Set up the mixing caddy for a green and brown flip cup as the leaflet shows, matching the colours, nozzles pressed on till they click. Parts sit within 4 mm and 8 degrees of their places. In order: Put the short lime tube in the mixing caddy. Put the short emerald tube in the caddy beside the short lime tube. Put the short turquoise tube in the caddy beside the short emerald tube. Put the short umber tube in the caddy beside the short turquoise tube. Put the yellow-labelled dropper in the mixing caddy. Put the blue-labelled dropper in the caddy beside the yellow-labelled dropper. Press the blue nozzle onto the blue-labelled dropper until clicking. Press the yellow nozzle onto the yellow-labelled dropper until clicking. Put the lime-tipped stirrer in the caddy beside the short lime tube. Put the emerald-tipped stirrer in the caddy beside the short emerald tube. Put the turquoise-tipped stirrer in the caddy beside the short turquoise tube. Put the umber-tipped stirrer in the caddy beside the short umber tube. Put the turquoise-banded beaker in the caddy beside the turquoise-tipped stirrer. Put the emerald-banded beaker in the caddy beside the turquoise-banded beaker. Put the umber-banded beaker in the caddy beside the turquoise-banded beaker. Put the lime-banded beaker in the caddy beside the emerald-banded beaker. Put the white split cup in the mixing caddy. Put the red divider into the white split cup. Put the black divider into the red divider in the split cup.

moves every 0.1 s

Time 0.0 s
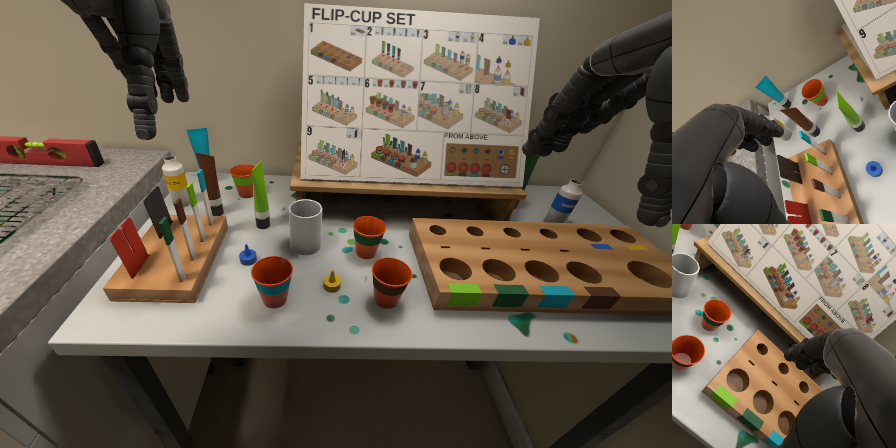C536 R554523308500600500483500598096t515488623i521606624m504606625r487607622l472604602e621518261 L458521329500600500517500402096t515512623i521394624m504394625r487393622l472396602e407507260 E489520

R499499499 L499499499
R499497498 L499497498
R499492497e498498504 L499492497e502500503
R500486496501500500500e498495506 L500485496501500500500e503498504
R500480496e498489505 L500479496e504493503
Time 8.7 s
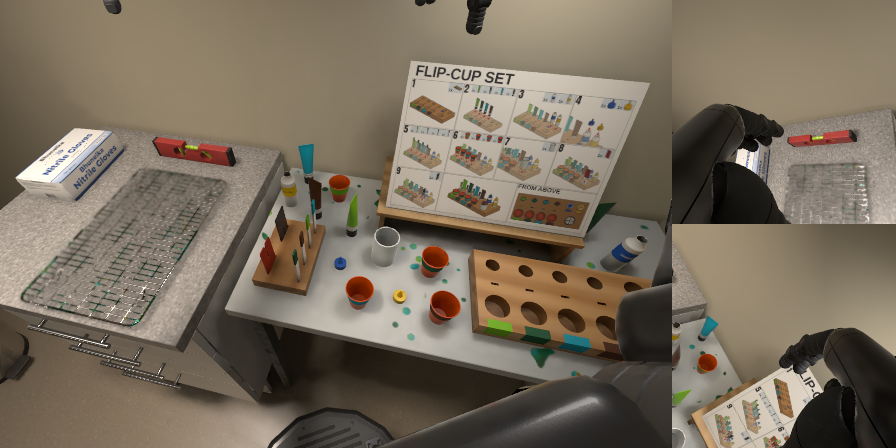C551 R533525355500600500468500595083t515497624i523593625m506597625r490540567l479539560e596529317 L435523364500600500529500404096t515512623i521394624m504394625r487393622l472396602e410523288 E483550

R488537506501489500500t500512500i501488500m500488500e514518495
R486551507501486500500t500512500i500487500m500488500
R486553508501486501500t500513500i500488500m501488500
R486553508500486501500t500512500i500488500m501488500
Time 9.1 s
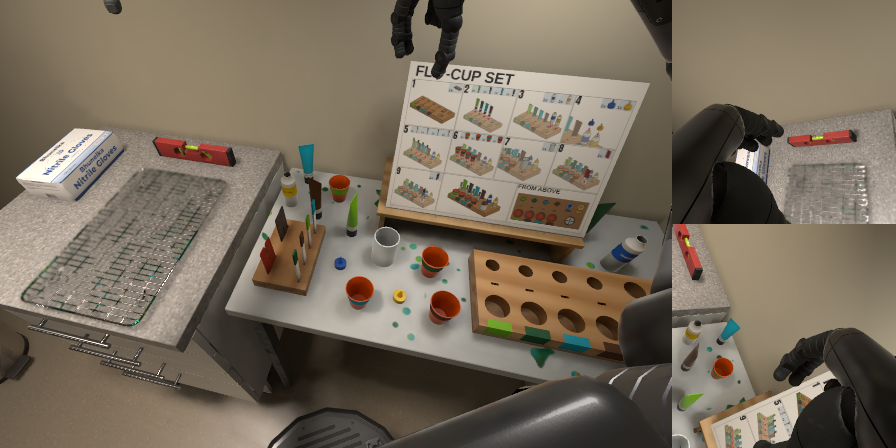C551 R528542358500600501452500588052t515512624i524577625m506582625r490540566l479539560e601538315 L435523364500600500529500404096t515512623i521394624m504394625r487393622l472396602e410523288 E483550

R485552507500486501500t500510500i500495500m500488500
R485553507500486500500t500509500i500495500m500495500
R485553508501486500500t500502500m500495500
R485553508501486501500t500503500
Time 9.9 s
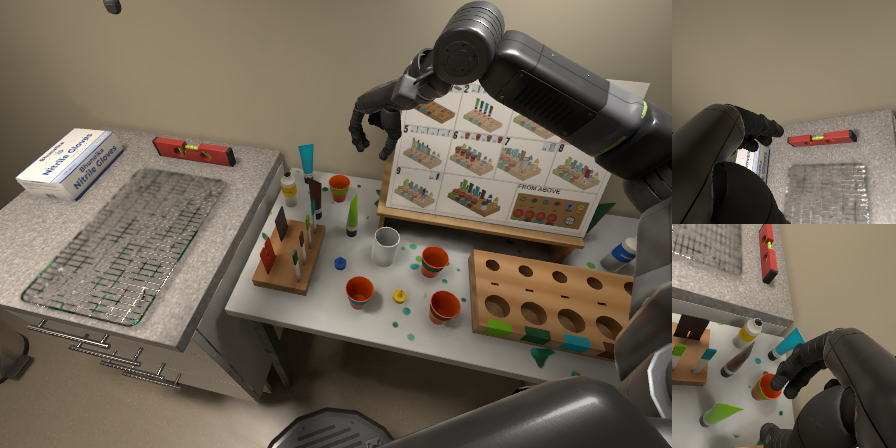C551 R517585365499600500423499563028t515524624i523568625m507568625r490540566l479539560e602557315 L435523364500600500529500404096t515512623i521394624m504394625r487393622l472396602e410523288 E483550

R485551508501486501500t500501500i500501500m500501500r500500499l500500499
R487549507501487501500i500502500m500502500r500500501l500500501
R489544506500488501500r500500501
R493534503500491500500
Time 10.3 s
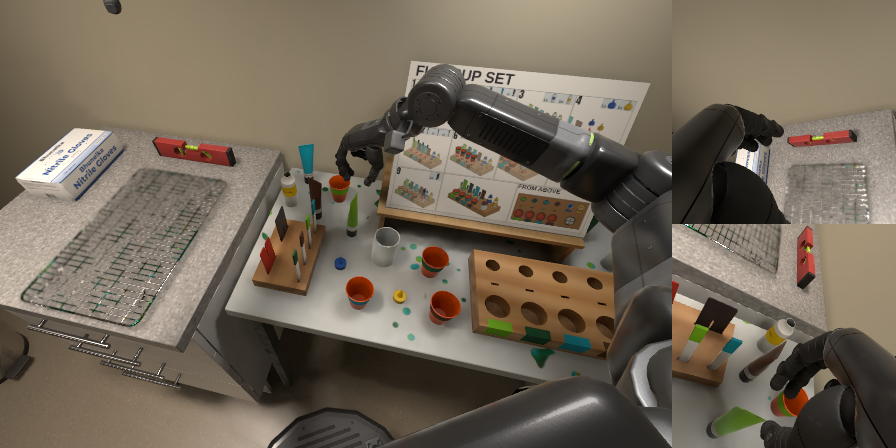C551 R512604369498600501412498548027t515526624i524568625m507569625r490540566l479539560e599566315 L435523364500600500529500404096t515512623i521394624m504394625r487393622l472396602e410523288 E483550

R496523501500494500500
R499510499
hold
hold
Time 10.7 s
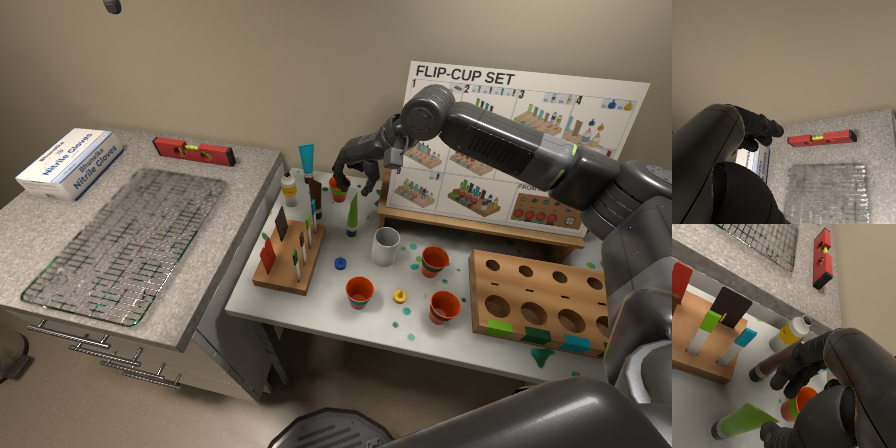C551 R511611369498600500410498543028t515525624i524568625m507569625r490540566l479539560e598569315 L436523364500600500529500404096t515512623i521394624m504394625r487393622l472396602e410523288 E483550

hold
R499499499
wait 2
R498498498
hold
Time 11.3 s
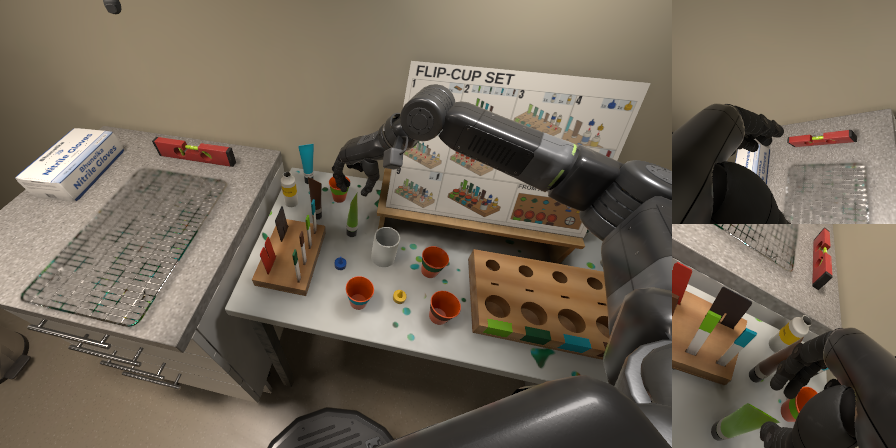C551 R511610369498600500410498544028t515525624i524568625m507569625r490540566l479539560e598569316 L435523364500600500529500404096t515512623i521394624m504394625r487393622l472396602e410523288 E483550

hold
hold
R499507500501499500500
R499516501
R499525501
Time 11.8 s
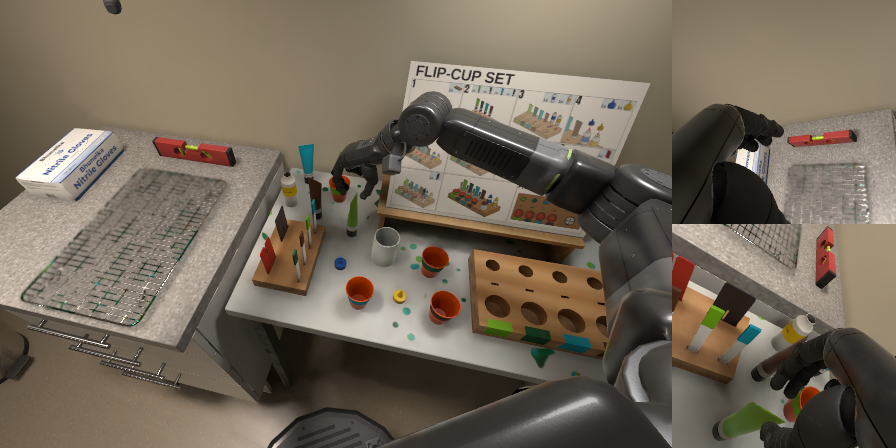C551 R511615370498600501410498543028t515525624i524568625m507569625r490540566l479539560e597570315 L435523364500600500529500404096t515512623i521394624m504394625r487393622l472396602e410523288 E483550

R500526500e498507499
R499525499
R500519499
R499511499
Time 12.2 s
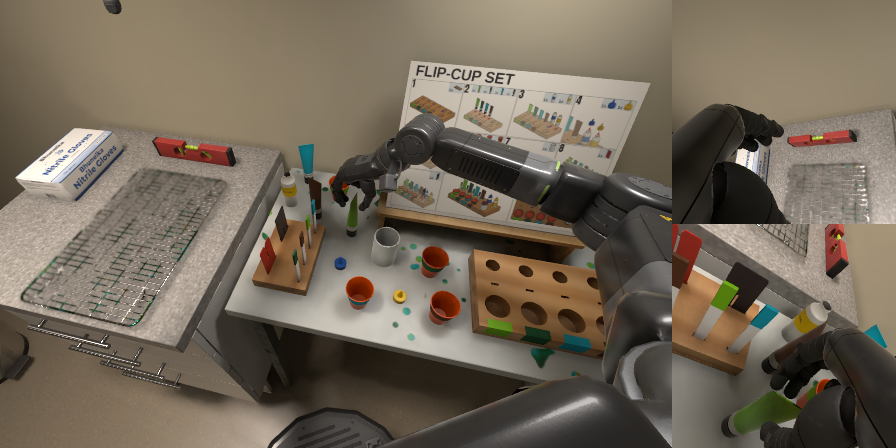C551 R511624370498600501410498543028t515525624i524568625m507569625r490540566l479539560e597573315 L435523364500600500529500404096t515512623i521394624m504394625r487393622l472396602e410523288 E483550

hold
hold
Rt500503500i500498500m500498500
Rt500505500i500496500m500496500
Rt500505500i500496500m500496500
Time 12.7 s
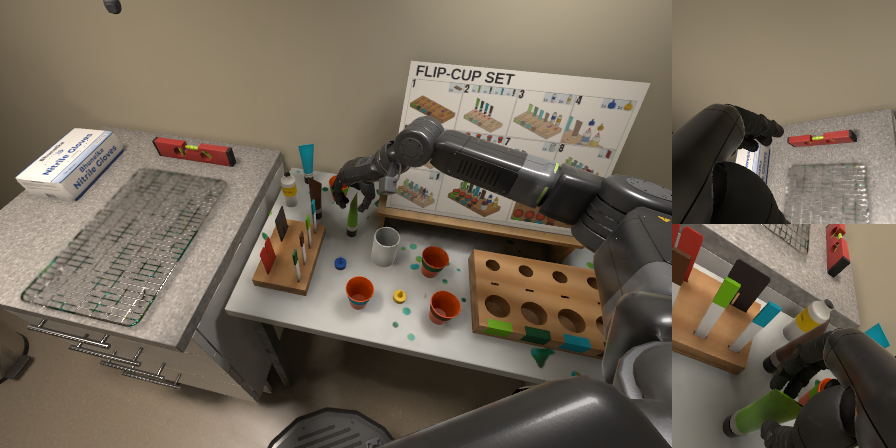C551 R511624370498600501410498543023t515528624i524566625m507567625r490540566l479539560e597573315 L435523364500600500529500404096t515512623i521394624m504394625r487393622l472396602e410523288 E483550

Rt500504500i500496500m500496500
Rt500504500i500496500m500496500
Rt500504500i500496500m500496500
Rt500504500i500496500m500496500
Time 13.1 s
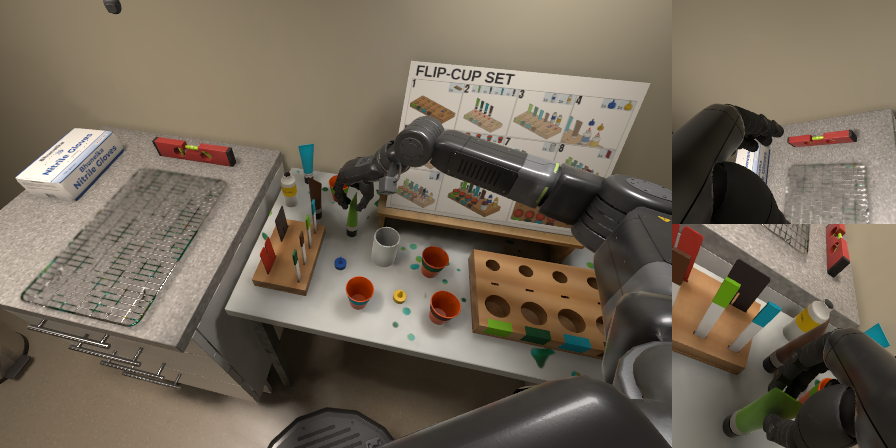C551 R511624370498600501410498543013t515533624i524561625m507562625r490540566l479539560e597573315 L435523364500600500529500404096t515512623i521394624m504394625r487393622l472396602e410523288 E483550

Rt500504500i500496500m500496500
Rt500502500i500495500m500496500
Rt500501500i500499500m499500500
Rt501510497i499497499m499497499r500500499l500500499
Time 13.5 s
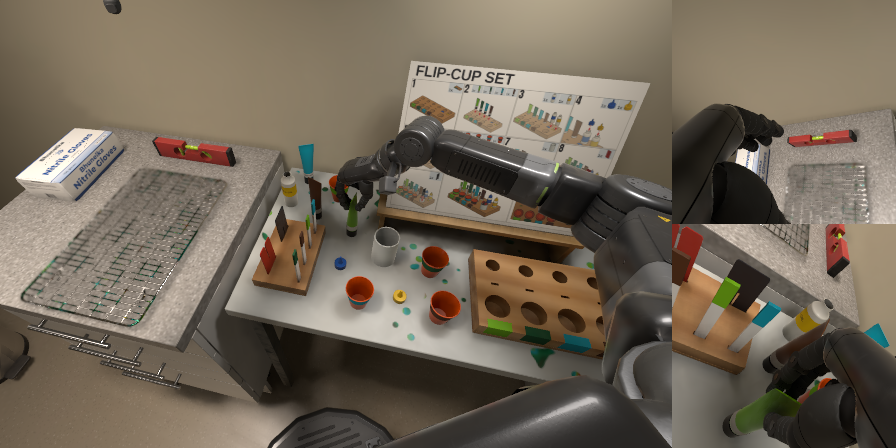C551 R511624370498600501410498543009t515534625i524558626m506559625r490540566l479539560e597573315 L435523364500600500529500404096t515512623i521394624m504394625r487393622l472396602e410523288 E483550

Rt502519493i498493497m499493496r500500497l500500497
Rt503523491i498489496m500490495l501500497
Rr500500497
R500497498t502521491i498488495m500490495r500500497l501501498
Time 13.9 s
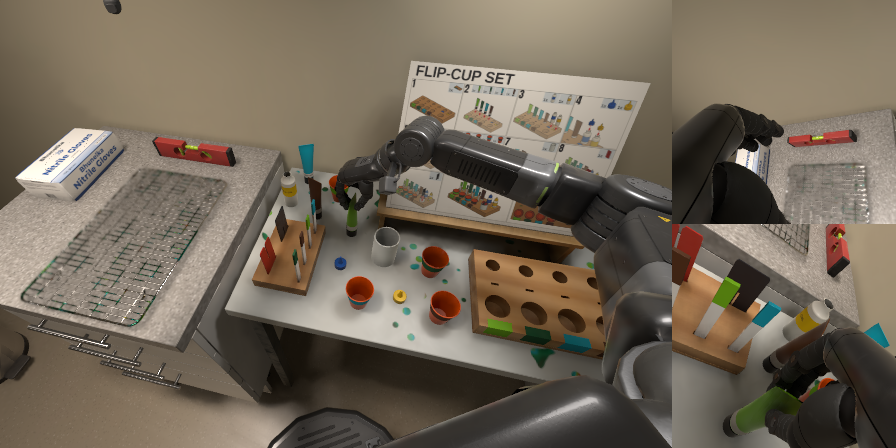C551 R511624370498600501410498543006t515537624i524558625m506558625r490540563l479539557e597573315 L435523364500600500529500404096t515512623i521394624m504394625r487393622l472396602e410523288 E483550

R500489498500502500500r500500497l500500498
R499477499500506500500r500500497l500500498
R499462499500511500500i498489496r500500497l500500498
R501451497500516500500
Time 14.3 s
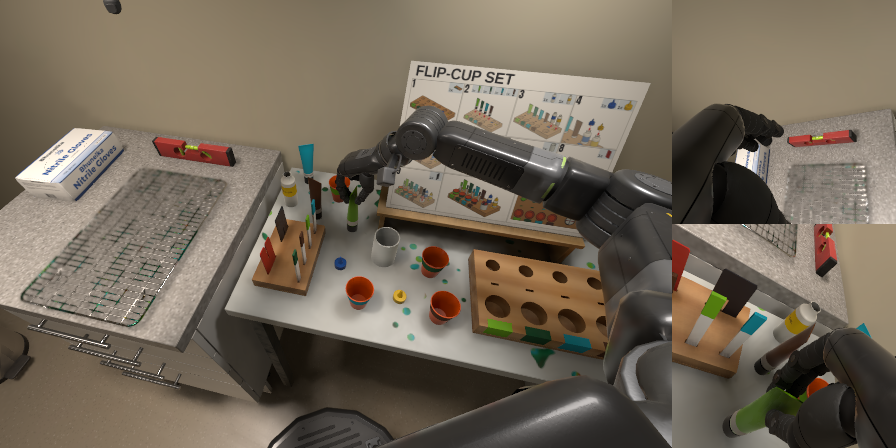C551 R511617370498600501413498549006t515537624i524558625m507558625r490540559l479540554e598571315 L436523364500600500529500404096t515512623i521394624m504394625r487393622l472396602e410523288 E483550

R510449490500519500500r500501498l500501498
R522455481500521499500
R534471472500521499500
R542486466500521500500r499501499l500501499
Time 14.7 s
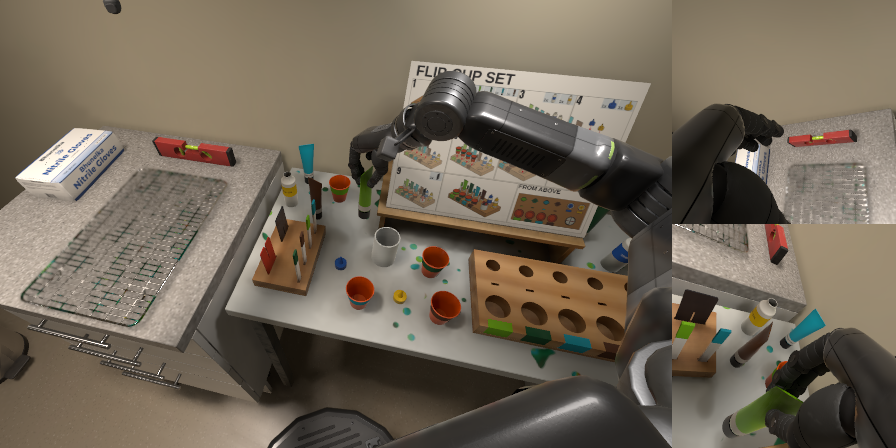C551 R518600364499600502429498571006t515537624i524558625m507558625r491541558l479541552e606564311 L436523364500600500529500404096t515512623i521394624m504394625r487393622l472396602e410523288 E483550

R546496463500521500500
R546499463499521500500
R547499467499520500500r500501499l500500499
R549499470499520500500
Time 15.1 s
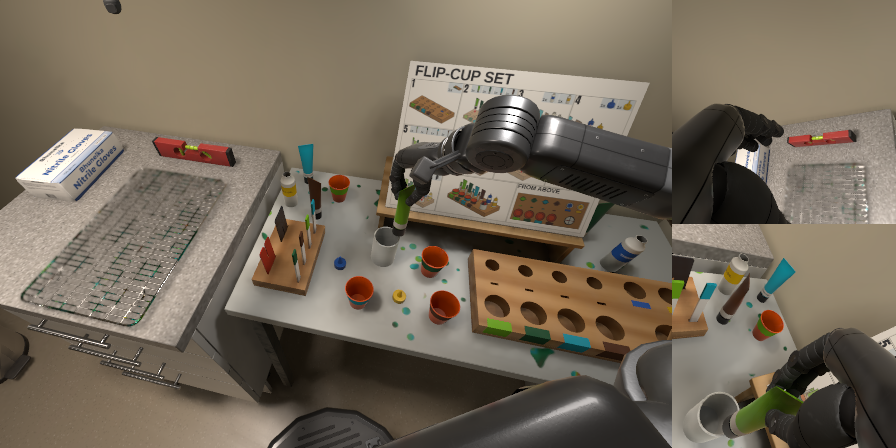C551 R536600351499600502452498588006t515537624i524558625m507558625r490541557l478542551e620557295 L435523364500600500529500404096t515512623i521394624m504394625r487393622l472396602e410523288 E483550

R552499475500521499500
R553499479500521499500
R556499484499521499500
R557499488499520500500
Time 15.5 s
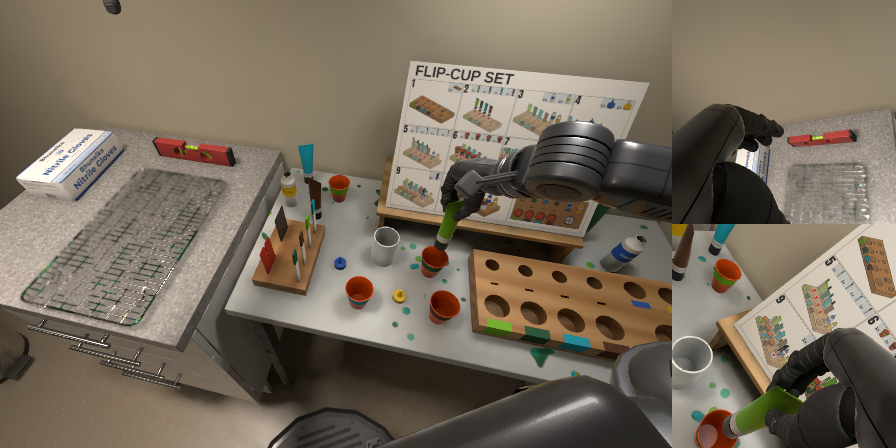C551 R557600343500600503478497598006t515537624i524558625m507558625r490542556l478542551e630546276 L435523364500600500529500404096t515512623i521394624m504394625r487393622l472396602e410523288 E483550

R558500492499521500500e510473453
R556502494500521500500e505480460
R550512496500520499500
R539522496500518499500
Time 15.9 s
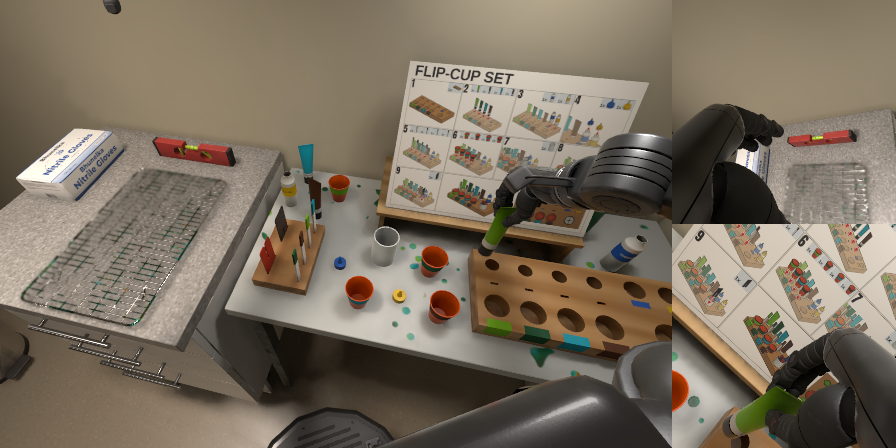C551 R579602340500600502506498600006t515537624i524558625m507558625r490542556l478542551e633537260 L435523364500600500529500404096t515512623i521394624m504394625r487393622l472396602e410523289 E483550

R524528497500515499500
R510523499500511500500
R502513500
R499504500
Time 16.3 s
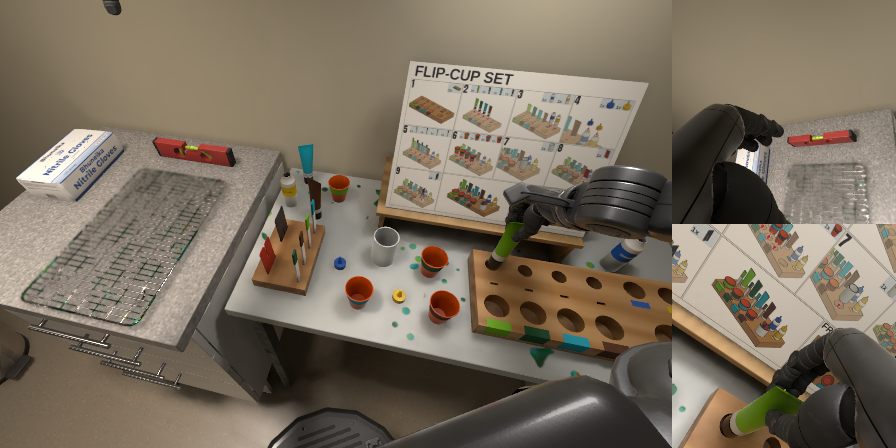C551 R586611340500600502521498598006t515537624i524558625m507558625r490542556l478542551e633537261 L435523364500600500529500404096t515512623i521394624m504394625r487393622l472396602e410524288 E483550

R499499499500500499500
hold
hold
R500500499502502500500
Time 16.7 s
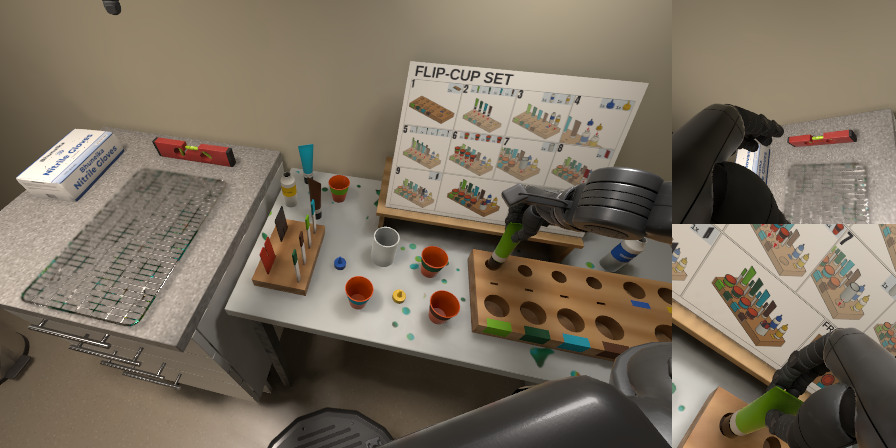C551 R586611340501600502521498598006t515537624i524558625m507558625r490542556l478542551e633537261 L435523364500600500529500404096t515512623i521394624m504394625r487393622l472396602e410524288 E483550

R501501499504503500500
R501502499504503500500
R500501499
Rt503521492m499489495r500501500
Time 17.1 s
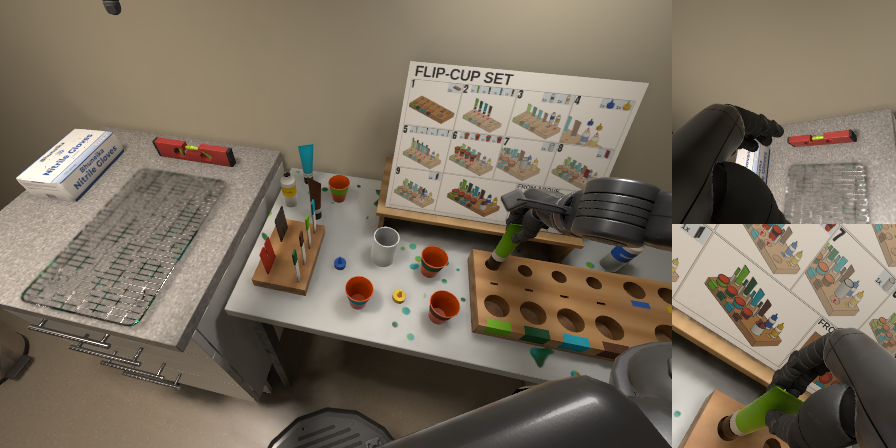C551 R586612340501600506525494597006t515537624i524558625m507558625r490542556l478542551e633537261 L435523364500600500529500404096t515512623i521394624m504394625r487393622l472396602e410524288 E483550

hold
R498499499
hold
R499499499
